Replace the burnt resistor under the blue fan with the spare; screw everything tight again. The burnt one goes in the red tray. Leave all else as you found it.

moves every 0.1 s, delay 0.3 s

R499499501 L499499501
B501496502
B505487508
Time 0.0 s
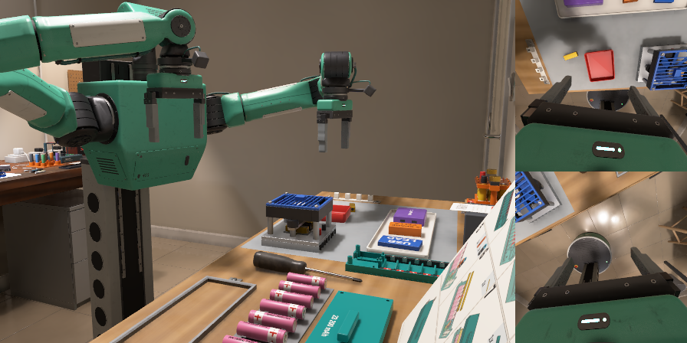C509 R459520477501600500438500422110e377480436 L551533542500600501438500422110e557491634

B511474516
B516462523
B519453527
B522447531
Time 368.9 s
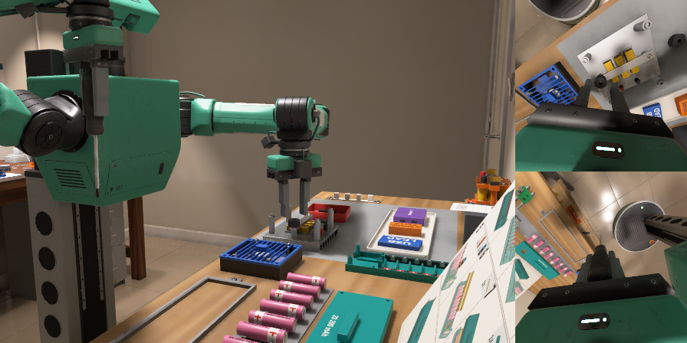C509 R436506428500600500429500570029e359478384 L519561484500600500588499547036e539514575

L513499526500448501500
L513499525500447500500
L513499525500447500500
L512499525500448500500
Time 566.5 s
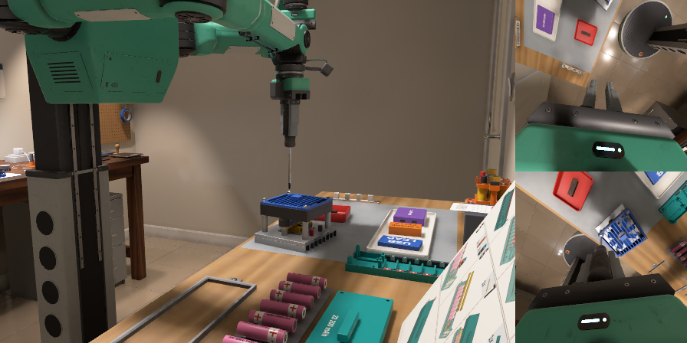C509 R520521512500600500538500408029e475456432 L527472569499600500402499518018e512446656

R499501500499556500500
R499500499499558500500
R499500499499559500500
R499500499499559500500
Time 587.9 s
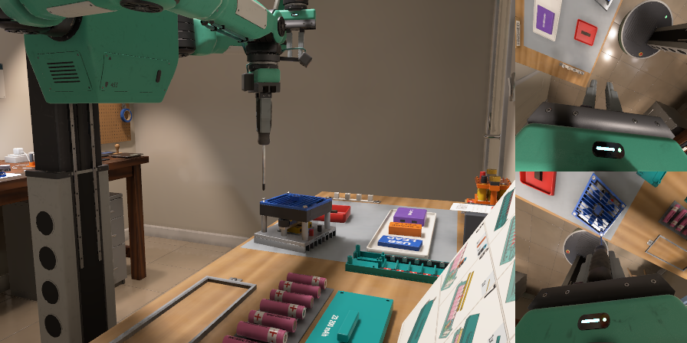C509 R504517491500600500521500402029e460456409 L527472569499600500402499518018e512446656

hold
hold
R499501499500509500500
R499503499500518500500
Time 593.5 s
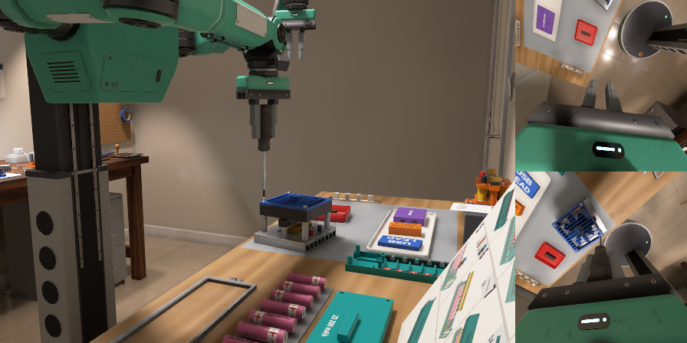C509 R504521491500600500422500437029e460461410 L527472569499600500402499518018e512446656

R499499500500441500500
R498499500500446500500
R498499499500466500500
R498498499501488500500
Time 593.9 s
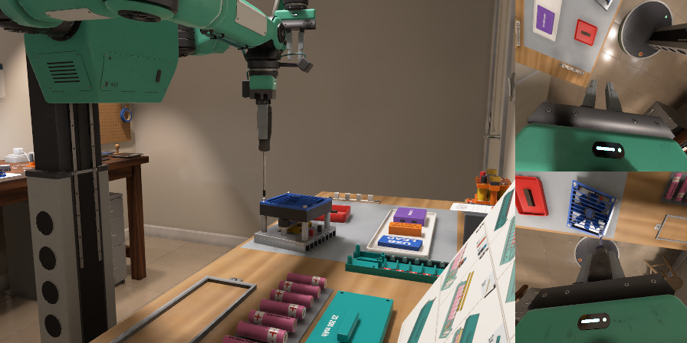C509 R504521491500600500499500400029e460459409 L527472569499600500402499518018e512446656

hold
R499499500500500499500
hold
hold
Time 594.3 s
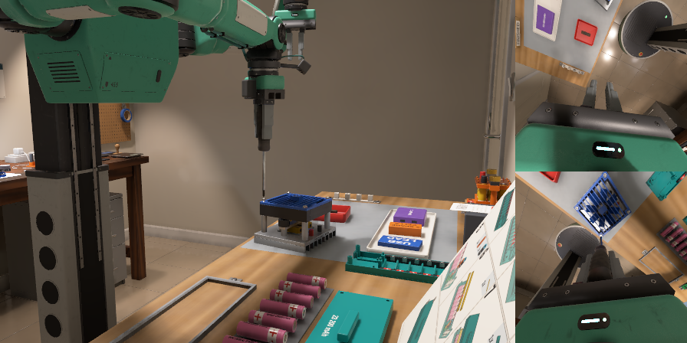C509 R504520491499600500540501408029e460458409 L527472569499600500402499518018e512446656

R499502499
R499505499500504500500
R499505499500524500500e500502500
R499503500500546500500
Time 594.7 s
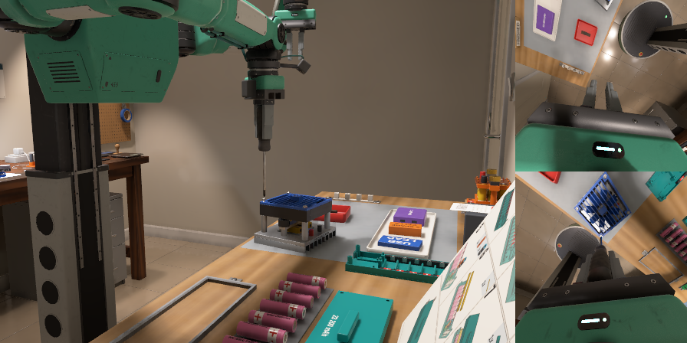C509 R504521491500600500540500408029e460458409 L527472569499600500402499518018e512446656

R499502500499556500500
R499502499499559500500
R499502499500560499500
R499502499499559499500
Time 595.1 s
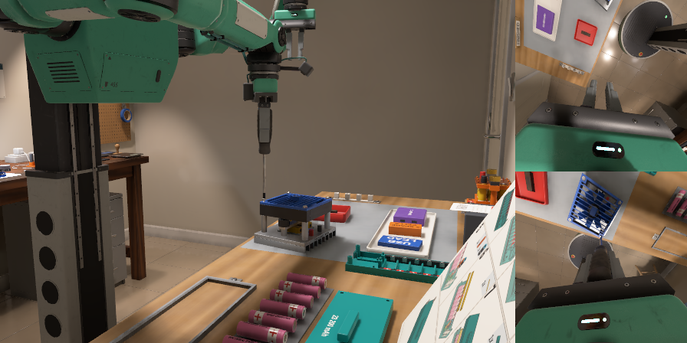C509 R504522491499600500484500401029e460459410 L527472569499600500402500518018e512446656

R500502499499559500500
R500502498499559500500
R499502498499559499500
R499502498499559499500
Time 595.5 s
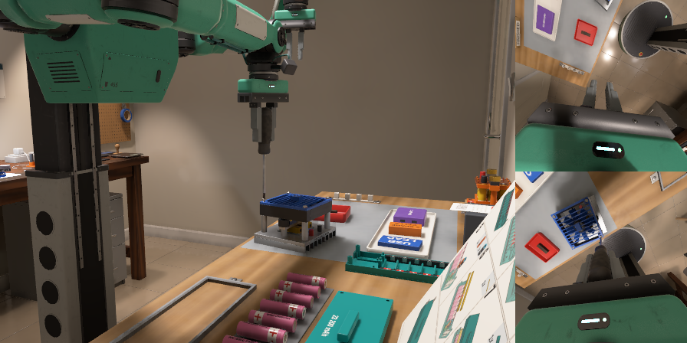C509 R504522491500600500419500441029e460462410 L527472569499600500402499518018e512446656

R499502498498559500500
R499502498498559500500
R499502498498559500500
R498502498499559500500
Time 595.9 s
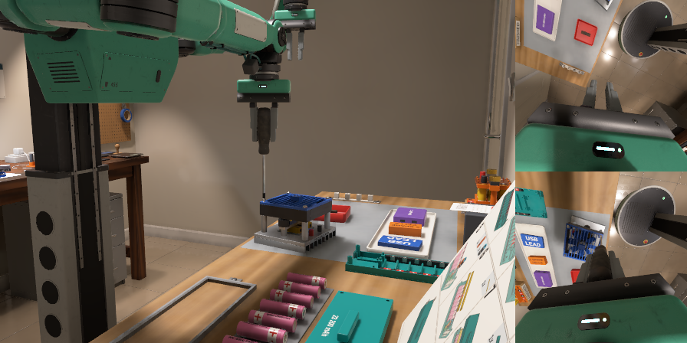C509 R505522491500600501403500525029e459465410 L527472569499600500402499518018e512446656

R498502498499559500500
R498501498499559500500
R498501498499559501500
R498501499499559501500
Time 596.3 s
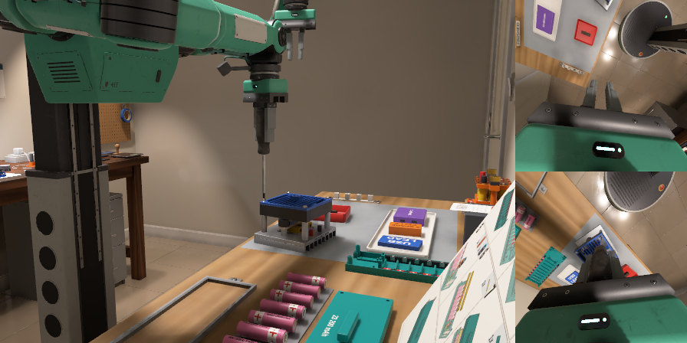C509 R505522491500600501458500591029e459469410 L527472569499600500402499518018e512446656

R498501499499559501500
R498501499499558501500
R498501499500559501500
R498501499500555500500
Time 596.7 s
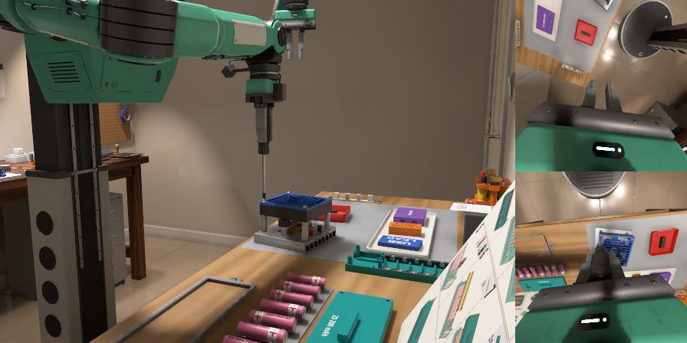C509 R505522491500600500554500584029e458475411 L527472569499600500402499518018e512446656

R498497500500535500500
R498493500500509500500
R499493500500478500500
R499496499500453500500
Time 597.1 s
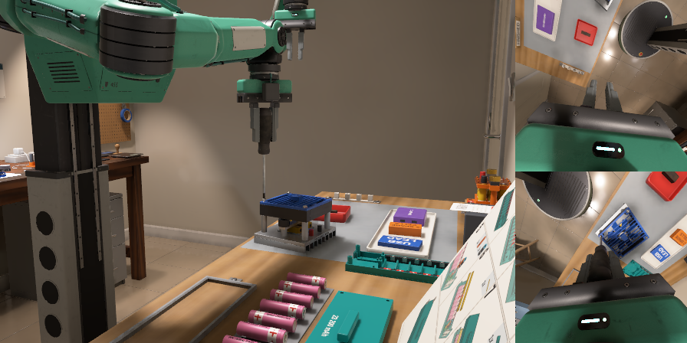C509 R505522491500600500596500527029e457479412 L527472569499600500402499518018e512446656

R498498499500443499500
R498499500501442499500
R498499500501442500500
R499499499500442500500
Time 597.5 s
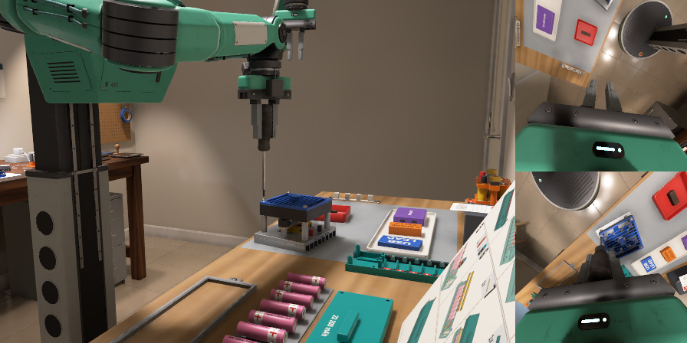C509 R505521491500600500567500574029e458475411 L527472569499600500402499518018e512446656

R499499499500441499500
R498499500501441499500
R498499500501442500500
R498499500501442500500
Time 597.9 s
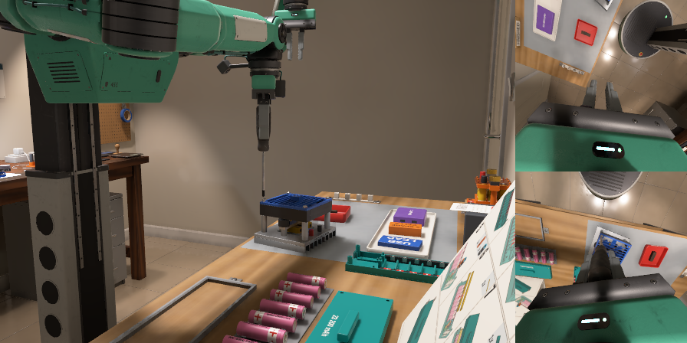C509 R505521491500600499496501600029e459472411 L527472569499600500402499518018e512446656

R499499500501441499500e502487499
R499499500501442499500
R498499499500442500500
R498499499500442500500
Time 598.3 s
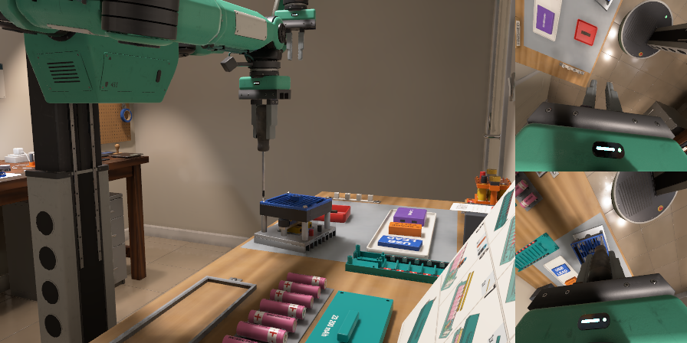C509 R505521491500600500414500551029e459466410 L527472569499600500402499518018e512446656

R498499500500441499500
R498499500501441499500
R498499500501441500500
R498499499500442500500
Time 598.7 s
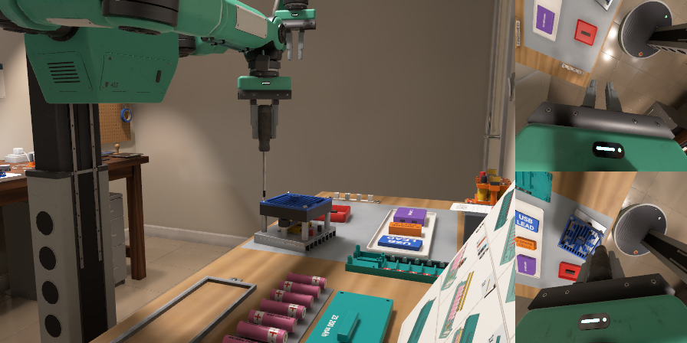C509 R505521491500600500406500466029e460463410 L527472569499600500402499518018e512446656

R499499499500441500500
R499499499501441500500
R499498500501442499500
R498499500500446499500
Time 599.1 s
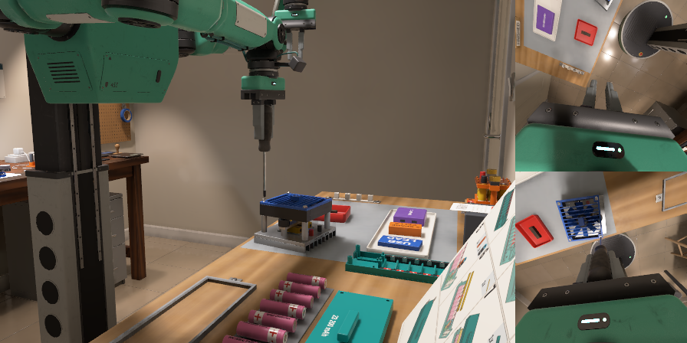C509 R504521491500600500457500410029e460461409 L527472569499600500402499518018e512446656

R498499499500466500500
R498499499500488500500
hold
hold
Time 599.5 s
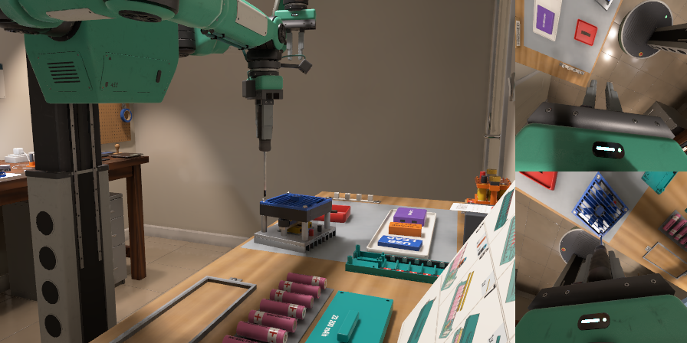C509 R504521491500600500535500406029e460459409 L527472569499600500402499518018e512446656

R498502499
R498505500500504500500
R498505500500524500500
R499503500500546500500
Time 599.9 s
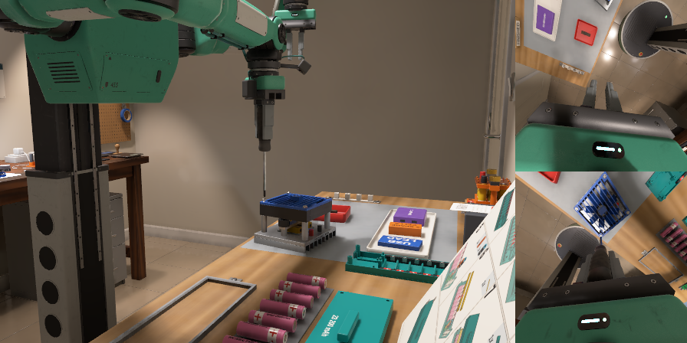C509 R504521491500600500540500408029e460459409 L527472569499600500402499518018e512446656

R499502499500557500500
R499502499499559500500
R499502499499559500500
R499502499499558500500
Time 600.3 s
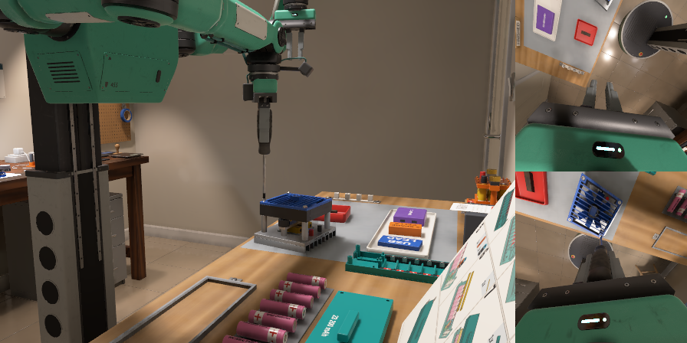C509 R504522491499600501484500401029e460462409 L527472569499600500402500518018e512446656

R499502498499559500500
R499502498499559500500
R499502498498559500500
R499502498498559500500
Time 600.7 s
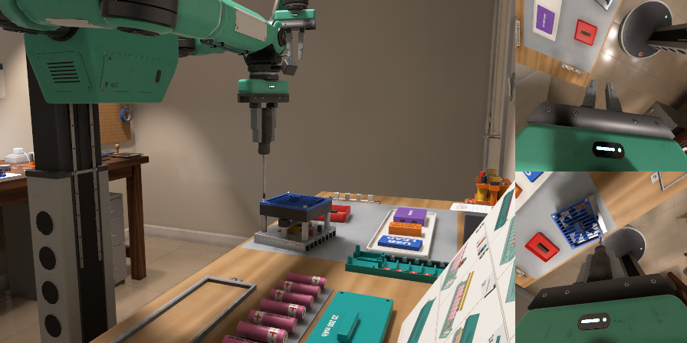C509 R504522491500600501413500450029e459465409 L527472569499600500402499518018e512446656

R499502498498559500500
R499502498498559501500
R499502498498559501500
R498502498498559501500
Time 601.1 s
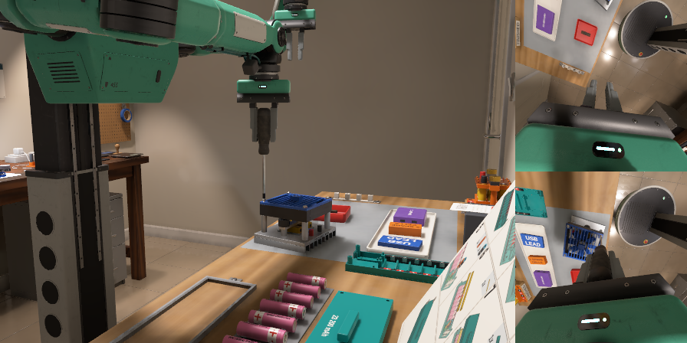C509 R504522491500600501403500525029e459468410 L527472570499600500402499518018e512446656

R498501498499559501500
R497501498499559501500
R497501498499559501500
R497501499499560501500
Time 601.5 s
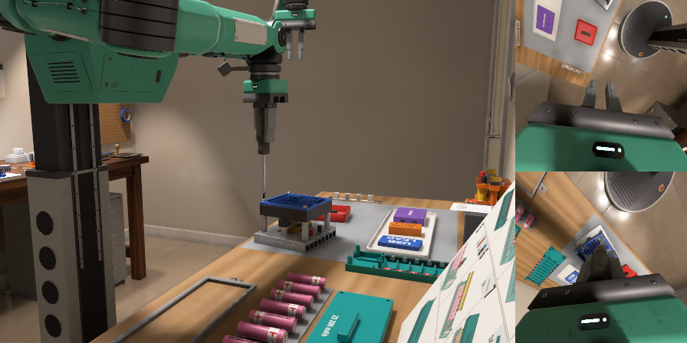C509 R505523491500600501469499595029e458473410 L527472569499600500402499518018e512446656

R498501499499559501500
R498501499499559502500e500510504
R498501499500559501500
R498500499500555501500
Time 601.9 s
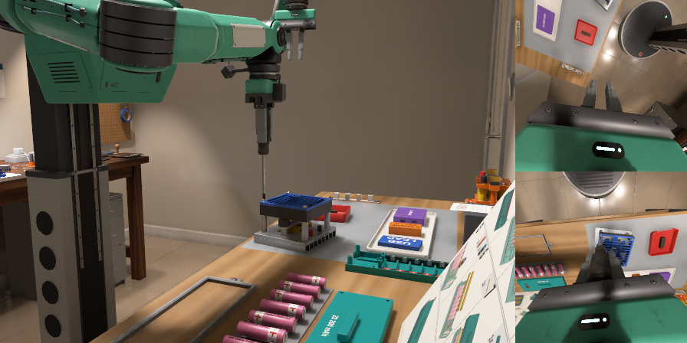C509 R505523491501600500544499590029e457477411 L527472569499600500402499518018e512446656

R498497500500535501500
R498493500500509500500
R498493500500477500500
R498496499500453500500
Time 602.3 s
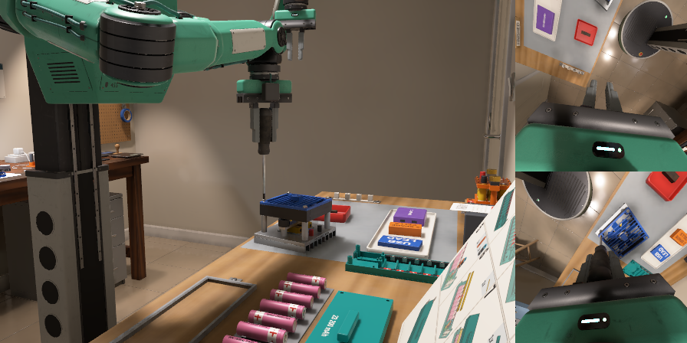C509 R505523490500600500596500530029e457481412 L527472569499600500402499518018e512446656

R499498499501444500500
R499499500501442499500
R499499499501441499500
R498499500501441499500
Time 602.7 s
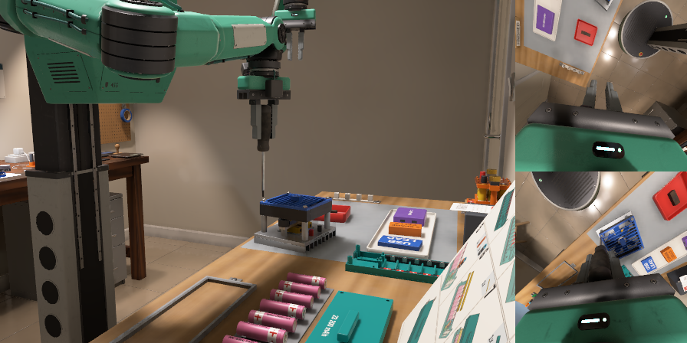C509 R504521491499600500567501574029e458477412 L527472569499600500402499518018e512446656

R498499500500442499500
R498499500500442499500
R499499500500442500500
R499499500501442500500
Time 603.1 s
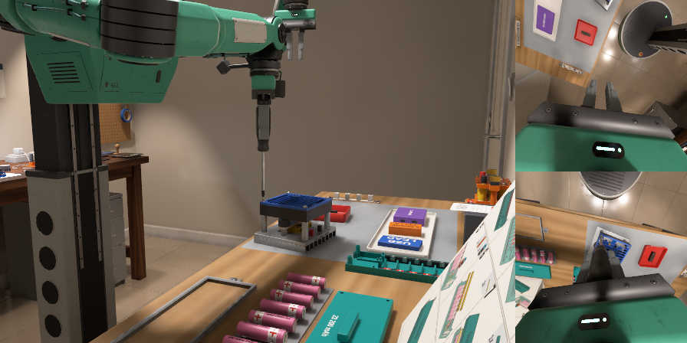C509 R504521491500600500485500599029e458473411 L527472569499600500402499518018e512446656

R498499500501441500500
R498499499501441499500
R498499499501442499500
R498499499500442500500
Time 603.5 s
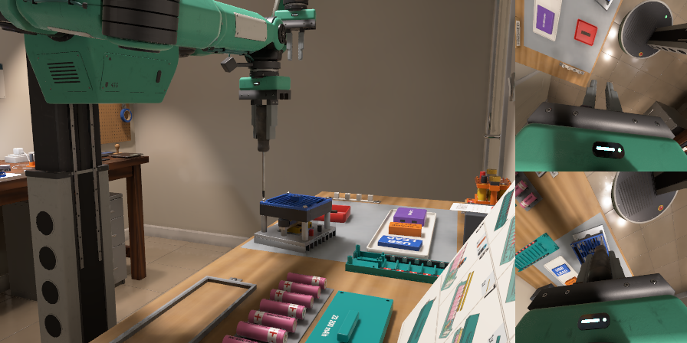C509 R505521491500600500420500560029e459470410 L527472569499600500402499518018e512446656

R498499500500441500500
R499498500501442500500
R499499500501441499500
R498499499500441499500
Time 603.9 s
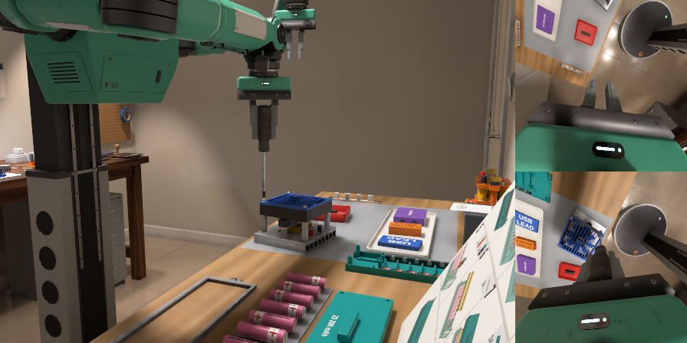C509 R504521491500600500403500477029e459466410 L527472569499600500402499518018e512446656

R498499499500442499500
R498498500501442500500e502490501
R498499500500441500500
R499499499500445499500
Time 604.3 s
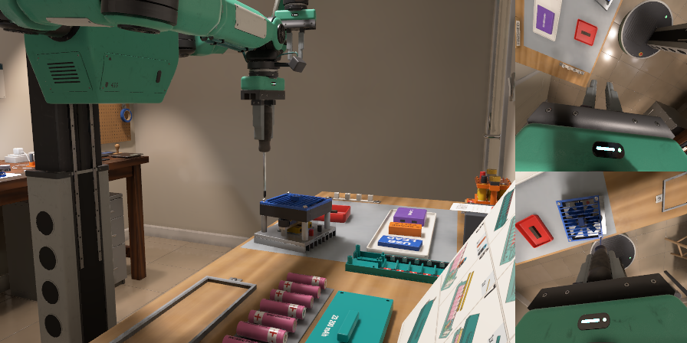C509 R504521491500600500457500410029e459463409 L527472569499600500402499518018e512446656

R499499499500466500500
R498499499500488500500
hold
hold
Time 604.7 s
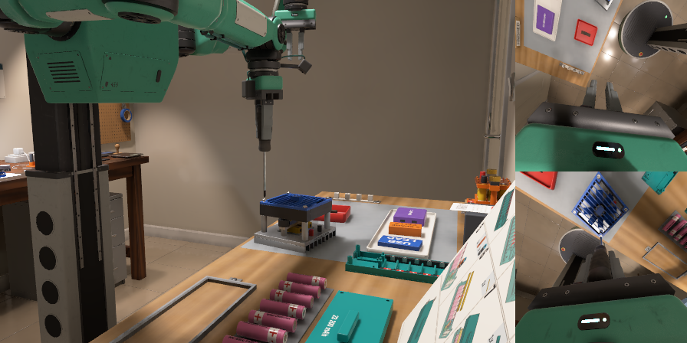C509 R504521491500600500536500407029e460459409 L527472569499600500402499518018e512446656

R498502500
R498505500500504500500
R498505499500525500500
R498503499500547500500
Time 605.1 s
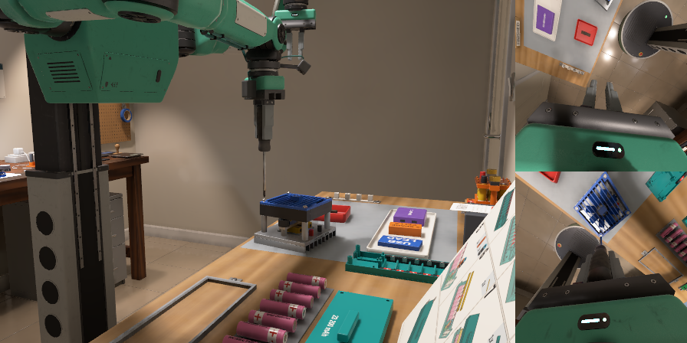C509 R504521491500600500540500408029e460459409 L527472569499600500402499518018e512446656

R499502499500557500500
R499502499499559500500
R499502499499559500500
R499502499499558500500
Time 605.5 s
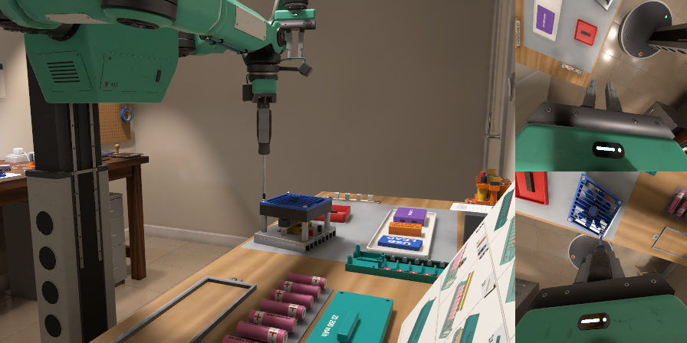C509 R504523491500600501484501401029e459462409 L527472569499600500402500518018e512446656

R499502498499559500500
R499502498499560500500
R499502498499559501500
R499502498499559501500
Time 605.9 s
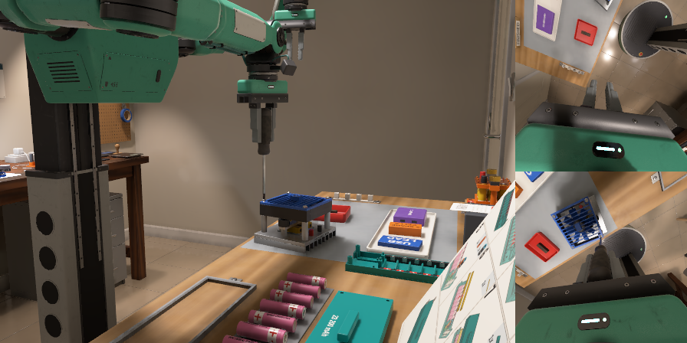C509 R504523491500600501419501441029e459465409 L527472570499600500402499518018e512446656

R498502498498559501500
R498502498498559501500
R498502498498559501500
R498502498499559501500
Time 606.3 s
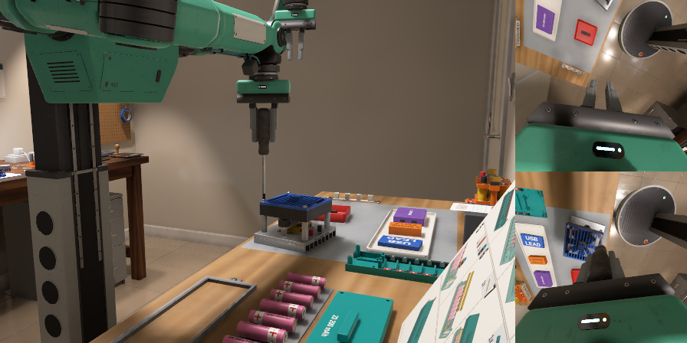C509 R504523491500600501403500525029e458469410 L527472569499600500402499518018e512446656

R498501498499559501500
R498501498499560502500
R497501498499559502500
R497501499499559502500
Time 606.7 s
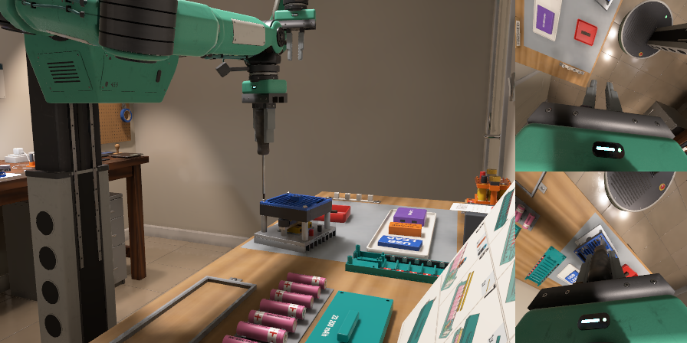C509 R505523491501600501458500591029e458473410 L527472569499600500402499518018e512446656

R497501499499559502500
R497501499499559502500
R497501499500559501500e499507502
R497501499500555501500e501498500
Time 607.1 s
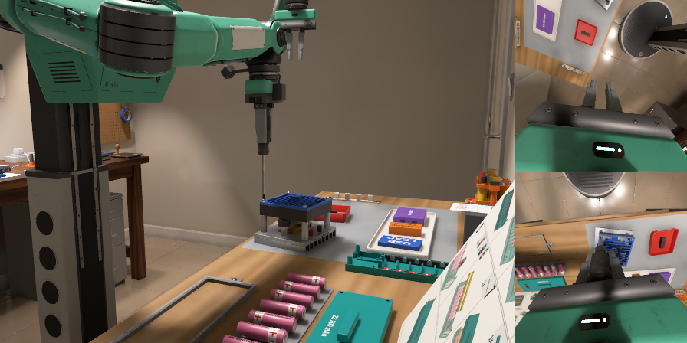C509 R505523491501600500554500584029e457479412 L527472569499600500402499518018e512446656

R498497499500534501500
R498493499500509501500
R498493500500478501500
R498496500500453500500
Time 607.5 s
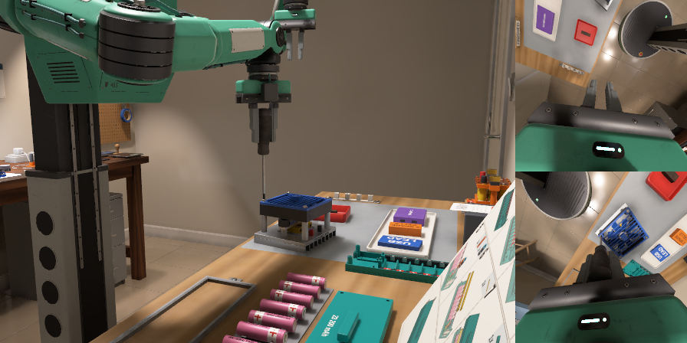C509 R504523490501600500596499527029e457480412 L527472569499600500402499518018e512446656

R499498500501443500500
R499498499501442499500
R499499499501443499500
R498499499500442499500
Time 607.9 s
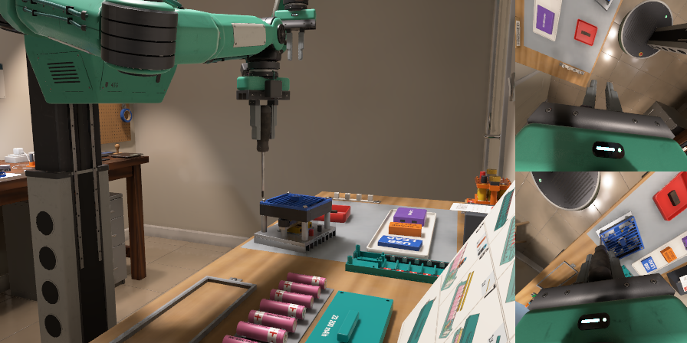C509 R504521491499600499574501567029e458477411 L527472569499600500402499518018e512446656

R498499500500441499500
R498499500501441500500
R499499500501442500500
R499499500501441499500
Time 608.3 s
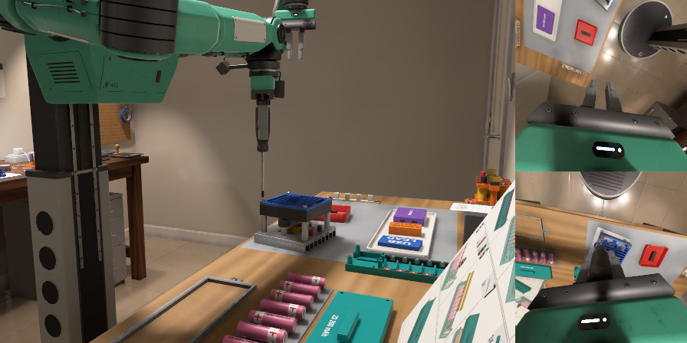C509 R504521491500600499485501599029e458471410 L527472569499600500402499518018e512446656

R498499500500441499500
R498499500500442500500
R498499500500441500500e502490500
R498499500501441500500
